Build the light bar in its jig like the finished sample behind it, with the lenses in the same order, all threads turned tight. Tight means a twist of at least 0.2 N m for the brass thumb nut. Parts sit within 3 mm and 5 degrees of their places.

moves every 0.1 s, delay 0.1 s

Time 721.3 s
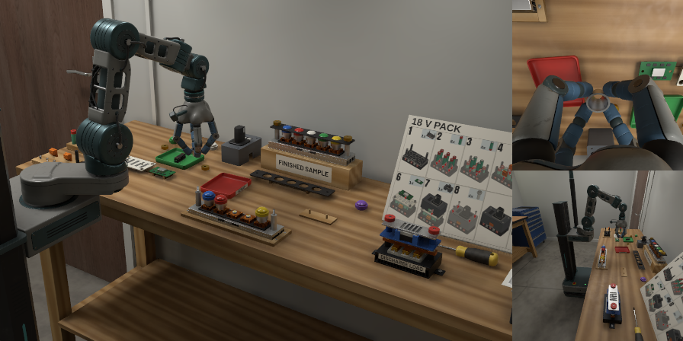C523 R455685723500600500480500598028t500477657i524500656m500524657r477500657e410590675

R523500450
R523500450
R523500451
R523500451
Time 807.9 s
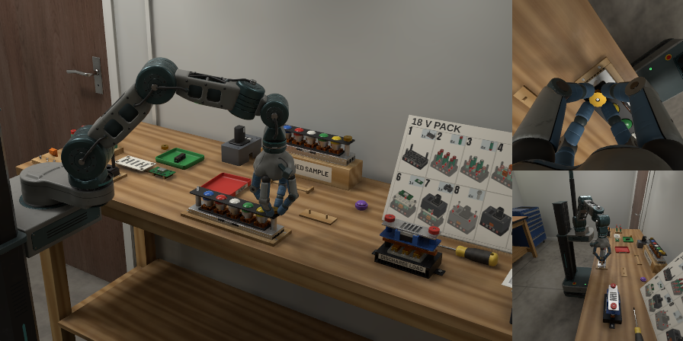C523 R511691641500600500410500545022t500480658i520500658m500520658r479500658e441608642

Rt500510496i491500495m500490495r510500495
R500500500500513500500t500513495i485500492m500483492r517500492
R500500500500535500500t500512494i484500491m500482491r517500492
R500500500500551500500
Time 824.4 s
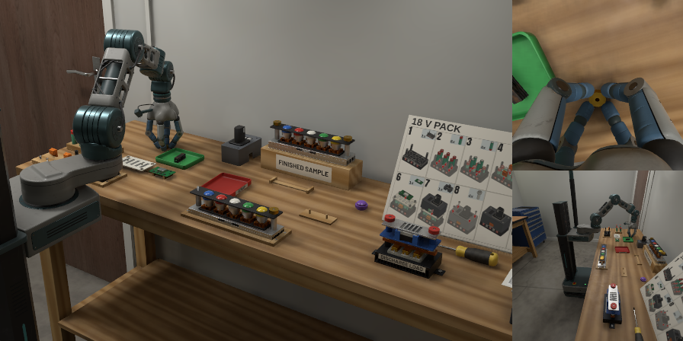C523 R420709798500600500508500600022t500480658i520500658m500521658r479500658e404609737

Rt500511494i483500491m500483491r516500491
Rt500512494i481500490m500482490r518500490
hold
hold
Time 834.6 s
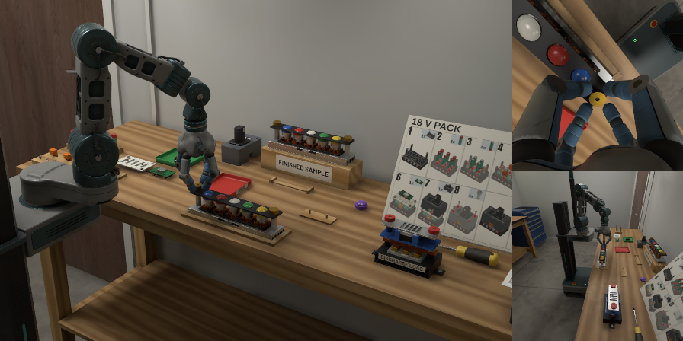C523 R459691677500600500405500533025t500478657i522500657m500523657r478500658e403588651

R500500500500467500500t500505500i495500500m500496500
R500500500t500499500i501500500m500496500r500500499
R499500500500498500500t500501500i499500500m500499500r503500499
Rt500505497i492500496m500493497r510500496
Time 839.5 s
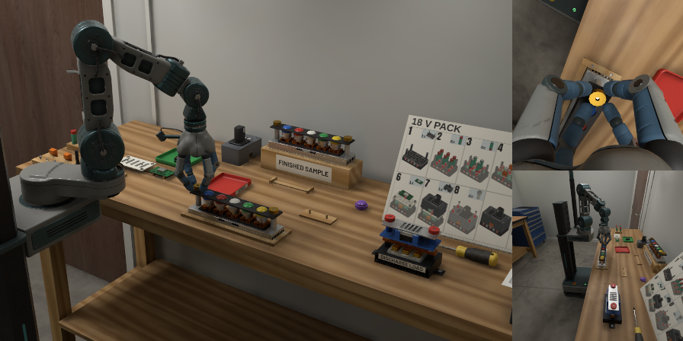C523 R459691677500600500573500569030t500476657i525500657m500525657r475500658e400588657

R500500501500443500500
R500500501500443500500
R500500500500444500500
R500499499500444500500
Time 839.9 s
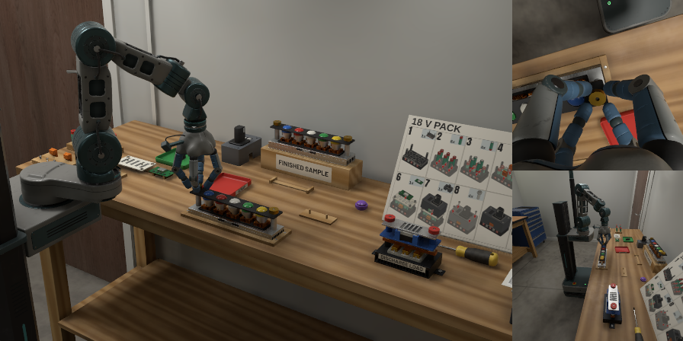C523 R459691677500600500497500600030t500476657i525500657m500525657r475500658e402588653

R500500500500444500500
R500501500500444500500
R500501500500443500500t500505500i496500500m500495500r506500500
R499501500500443500500
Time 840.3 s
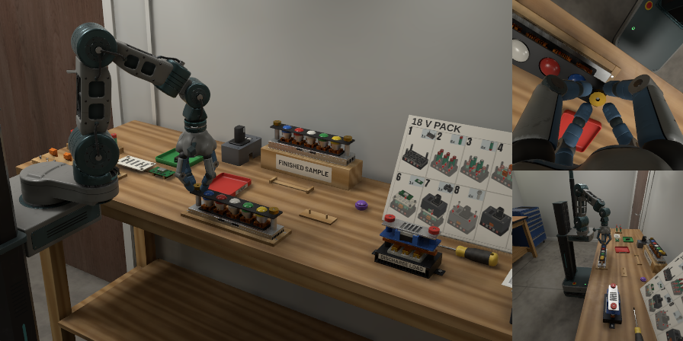C523 R459691677500600500424500566030t500476657i525500657m500525657r475500658e403588651

R499501500500448500500i496500500m500495500
R500500500500467499500t500500499i495500500m500495500r501500500
Rt500501500i499500500m500499500r502500499
R500500500500498500500t500506498i493500497m500492496r509500496
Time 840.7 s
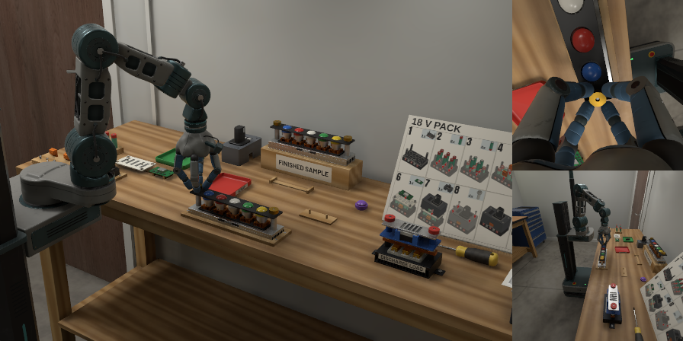C523 R459691677500600500400500501023t500479658i522500658m500521658r479500658e403588650

Rt500510496i489500494m500488493r515500493
Ri488500494m500487493
R500500500500504500500
R500499500500524500500
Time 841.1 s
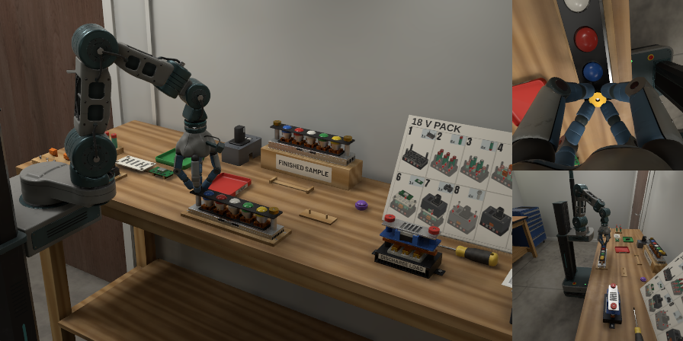C523 R459691677500600500400500499020t500481657i520500657m500519657r481500657e403588650

R500499500500545500500
R500500500500554500500t500508496i488500494m500487494r514500493
R500500500500556500500t500509495i486500493m500485492r516500492e499500502
R500500500500557500500t500511495i484500492m500483491r517500491
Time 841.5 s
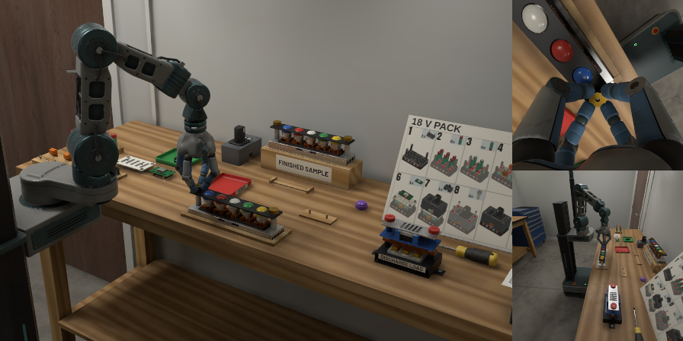C523 R459691677500600500414500551020t500481657i520500657m500519657r481500657e403588651

R500500500500557500500r518500491
R500500500500557500500m500483491
R500500500500556500500
R500500500500556500500
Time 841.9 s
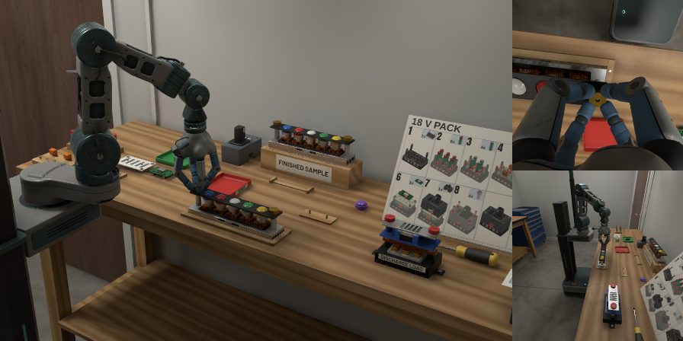C523 R459691677500600500480500598019t500481657i519500657m500519657r481500657e402588653

R500500500500557501500
R500500500500557501500
R500500500500556500500
R499500500500556500500e497499506
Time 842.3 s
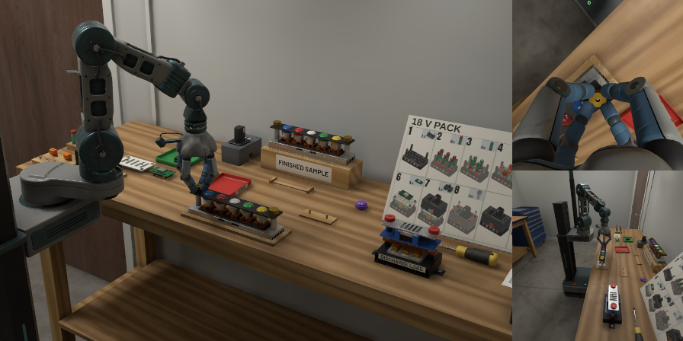C523 R459691676500600500559500580019t500481657i520500657m500519657r481500657e401588657

R500500500500556500500
R500500500500556500500
R500500500500557500500
R500500500500557500500
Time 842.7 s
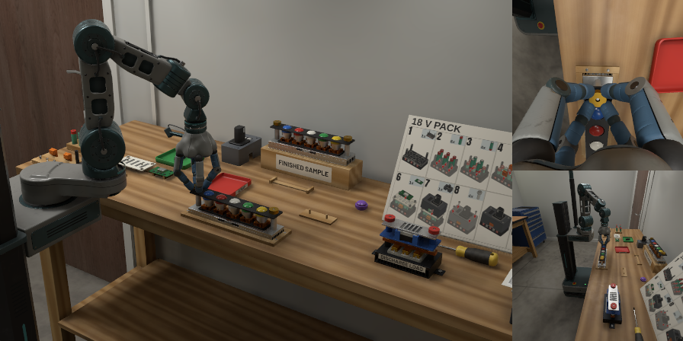C523 R459691676500600500600500500019t500481657i519500657m500519657r481500657e400588662

R500500500500556500500
R500500500500556499500e497500509
R500500500500557499500
R500500500500557500500
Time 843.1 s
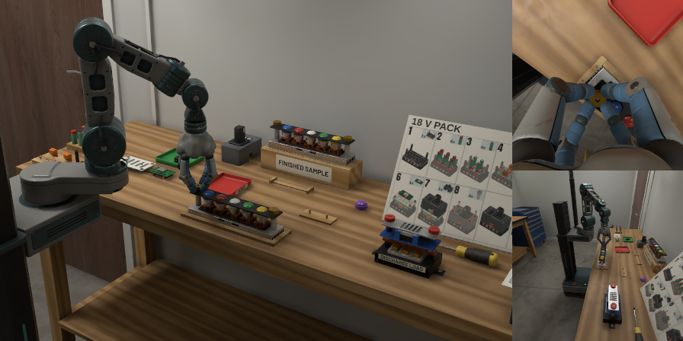C523 R459691676500600500567500426019t500481657i520500657m500519657r481500657e399588666

R500500500500556500500
R500500500500556500500
R500500500500557500500t500508497i487500494m500487494r513500494
R500500500500557500500t500503499i496500498m500496498r505500498e499501511
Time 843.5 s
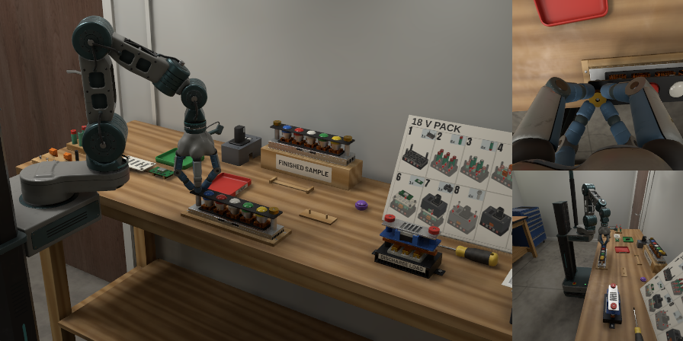C523 R459691676500600500501500400019t500481657i520500657m500519657r481500657e398588671

R500500500500549500500t500499500i501500500m500501500r499500500
R500499500500510500500t500497500i503500500m500503500r497500500
R500499500499468500500t500496500i504500500m500504500r496500500
R500499500499447499500
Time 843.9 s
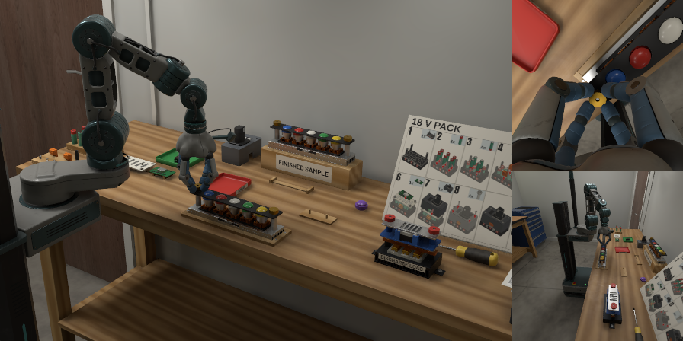C523 R459691677500600500447500415023t500479657i521500657m500521657r479500658e398588674

R500498500500443500500i501500500r497500500
R500498500500443500500i501500500e501500484
R500499500500444500500t500499500m500501500
R500499499500444500500r499500500
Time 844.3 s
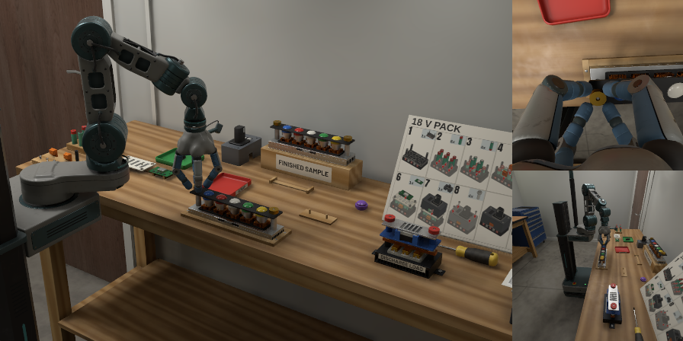C523 R459691677500600500524500403029t500476657i524500657m500524657r476500658e398588669

R500500500500443501500
R500500500500443501500
R500500500500444500500
R500500500500444500500
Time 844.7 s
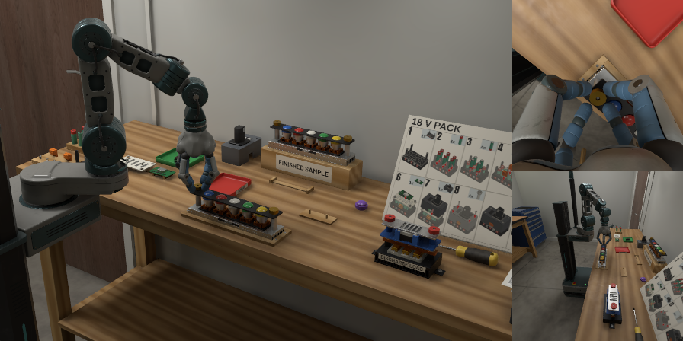C523 R459690676500600500593500463030t500475657i524500657m500525657r475500658e399588663

R500500500500444500500
R500500500500444500500e504500486
R500500500500444500500
R500500500500443500500
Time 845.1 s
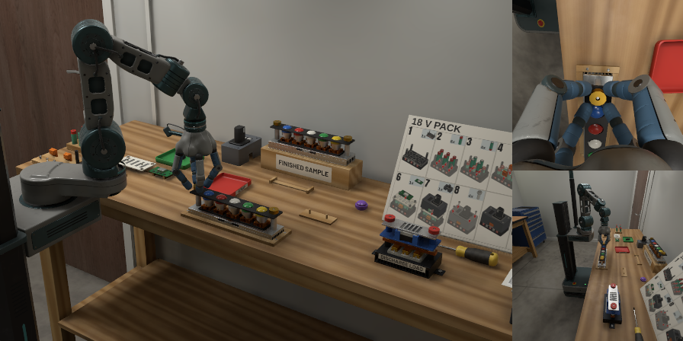C523 R459691676500600500594500534030t500475657i524500657m500525657r475500658e400588659

R500500501500443501500
R500500500500444500500
R500500500500444500500
R500500500500444500500
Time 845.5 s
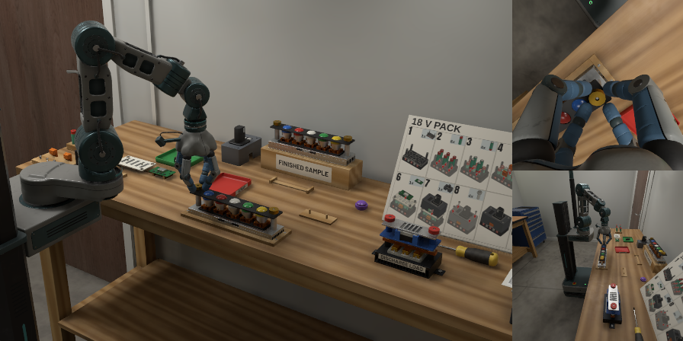C523 R459691677500600500538500592030t500475657i524500657m500525657r475500658e401588655

R500500500500444500500
R500499500500444500500
R500500500500443500500
R500501500500443500500
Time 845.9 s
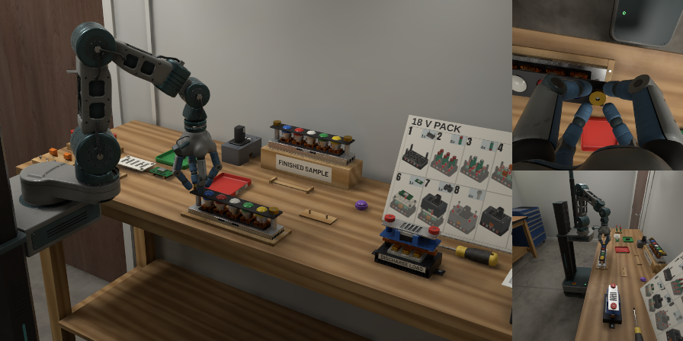C523 R459690677500600500448500585030t500475657i524500657m500525657r475500658e402588652

R500501500500444500500t500505500i496500500m500496500r506500500
R500501500500444500500
R500501500500447499500t500505500m500496500
R500501500500467499500t500505500i496500500m500495500r506500499
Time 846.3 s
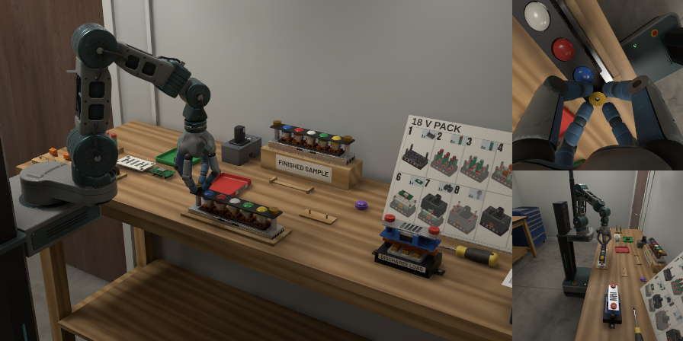C523 R459691677499600500404500529025t500478657i522500657m500522657r479500658e403588651

R499500500500488500500t500502499i498500499m500497499r504500498
Rt500506497i491500496m500491496r511500495
R500501499500500500500t500510494i484500492m500485492r517500491
Rt500512494i482500491m500483491r519500490
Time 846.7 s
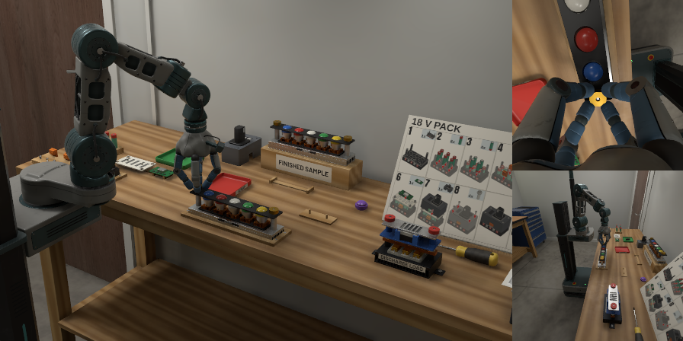C523 R459691677500600500400500499021t500480657i521500657m500520657r481500658e403588650

hold
R500500500500504500500t500509496i487500493m500486493r515500492
R500500500500523500500t500507496i489500494m500488494r514500493
R500500500500544500500t500507497i490500495m500489495r513500494
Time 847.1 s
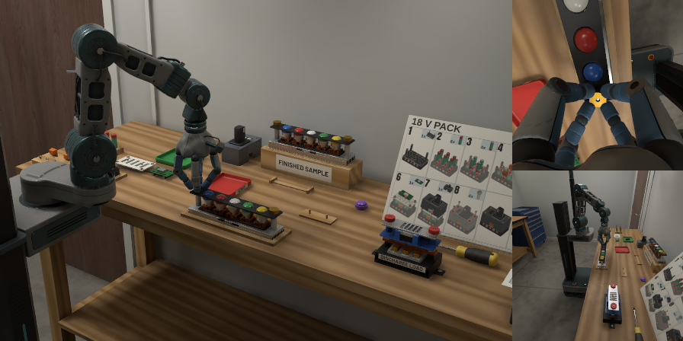C523 R459691677500600500400500506019t500481657i519500657m500519657r481500657e403588650

R500500500500555500500i489500494m500488494e499500501
R500500500500556500500t500509496i487500493m500487493r515500492
R500500500500556500500t500510495i485500492m500485492r517500491
R500500500500557500500t500511495i484500493m500484492r518500491
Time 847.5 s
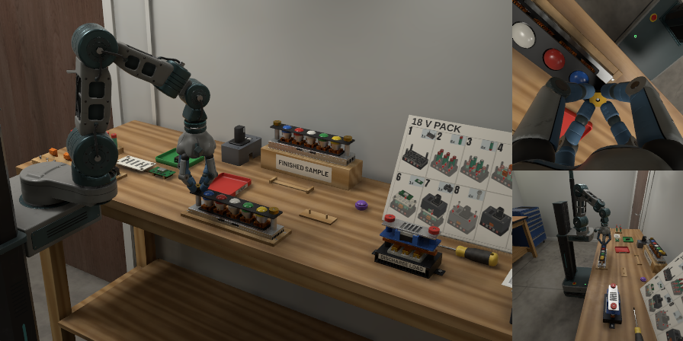C523 R459691676500600500433500574019t500481657i520500656m500519657r481500657e403588652

R500500500500557500500i484500492m500484492
R500500500500556500500t500510495
R500500500500556500500
R500500500500557500500
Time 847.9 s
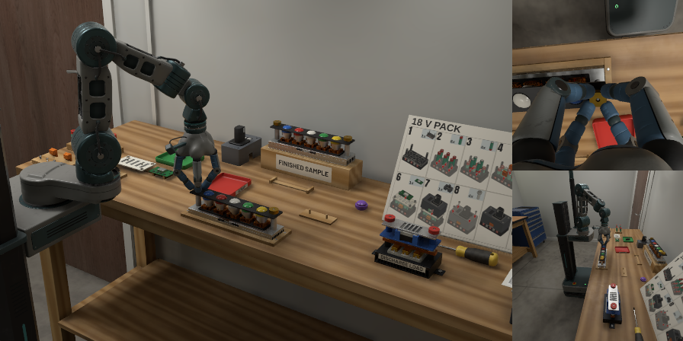C523 R459691676500600500500500600019t500481657i520500656m500519657r481500657e402588654

R500500500500557500500
R500500501500556500500
R500500501500556500500e499500506
R500500500500556500500
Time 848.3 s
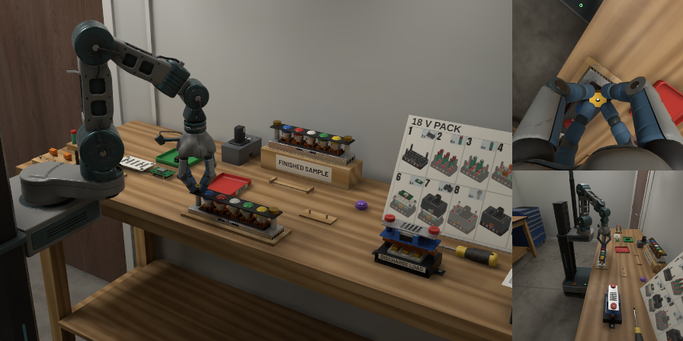C523 R459691676500600500574500567019t500481657i520500656m500519657r481500657e401588657

R500500500501557500500
R500500500501557500500
R500500500500556500500
R500500500500556500500
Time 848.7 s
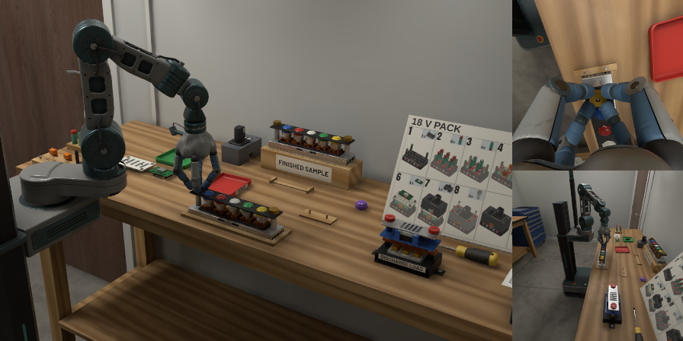C523 R459691676500600500599500490019t500481656i520500656m500519657r482500657e400588661

R500500500500557500500
R500500500500557500500
R500500500500556500500e499500510
R500500500500556500500
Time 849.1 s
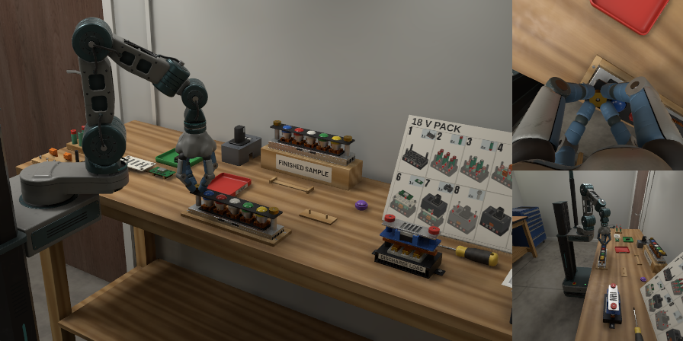C523 R459691677500600500559500419019t500481656i520500656m500519657r482500657e398588667

R500500500500556500500
R500500500500557500500t500508496i488500494m500488494r513500493
R500500500500557500500t500503499i496500498m500496498r505500498
R500500500500549500500t500499500i501500500m500501500r499500500
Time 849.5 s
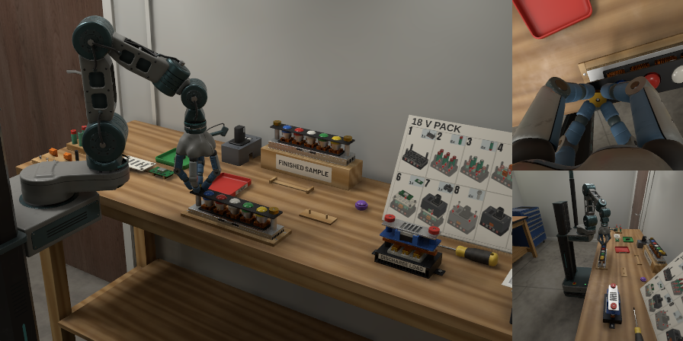C523 R459692677500600500470500405019t500481657i520500656m500519657r481500657e398588673

R500499500499510500500t500497500i503500500m500503500r497500500
R500499499499468500500t500497500i503500500m500503500r497500500e499500490
R500498499500447500500
R500498500500443500500
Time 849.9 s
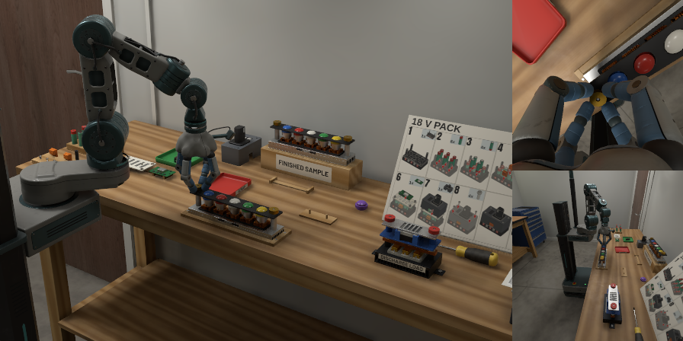C523 R459691677500600500463499407025t500478657i523500657m500522657r478500657e398588673

R500498501500443500500i499500500
R500499500500443500500t500499500i500500501r498500500
R500499499501444500500t500498500i501500500m500501500r497500500
R500500500500444500500e503500484
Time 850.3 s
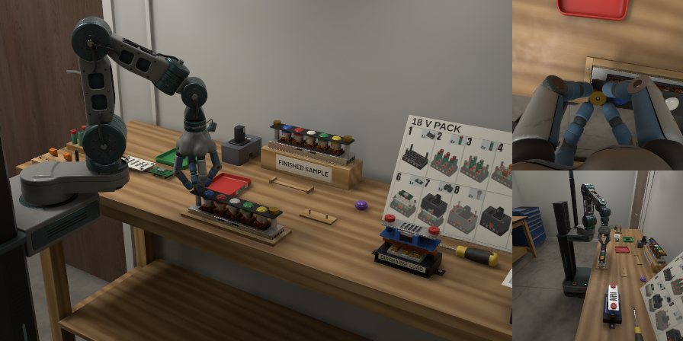C523 R459691676500600499544499410027t500477657i523500657m500523657r478500657e398588668

R500500501500444500500i502500500m500502500
R501500500500443500500m500501501
R500500500500443501500
R500500500500444501500
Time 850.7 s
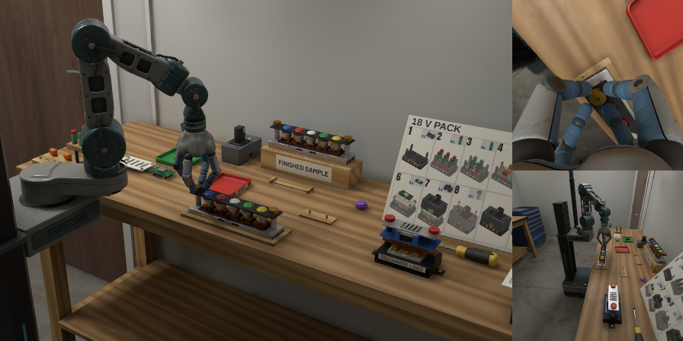C523 R459690676501600500596499473030t500475657i525500657m500525657r475500657e399588662

R500500500500444500500
R500500500500444500500t500500501
R500500500500444500500
R500500500500444500500
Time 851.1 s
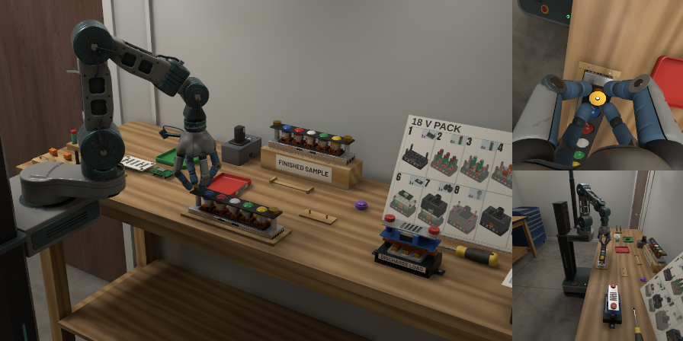C523 R459691677500600500585500553030t500475657i525500657m500525658r475500657e400588658

R500500500500443500500
R500499500500443500500
R500500500500444500500
R500500500500444500500
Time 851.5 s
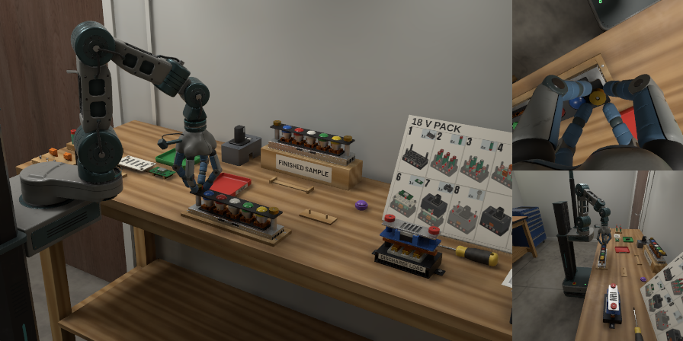C523 R459690677500600500507500600030t500475658i525500657m500525658r475500657e401588654

R500500500500444500500
R500500500500444500500
R500501500500443500500
R500501500500443500500t500506500i496500501m500494500r505500500
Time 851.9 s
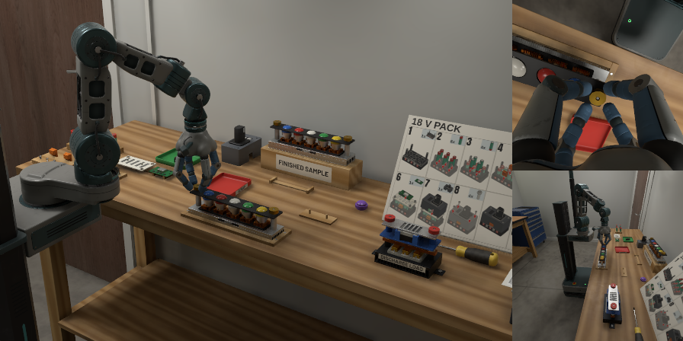C523 R459691677500600500439500579030t500475658i525500657m500525658r475500657e402588652

R499502500500444500500
R499502500500448500500t500506499i496500500r505500500
R500501500500467499500t500501499i494500500m500499499r505500500
R500500500500487499500i494500500r501500500
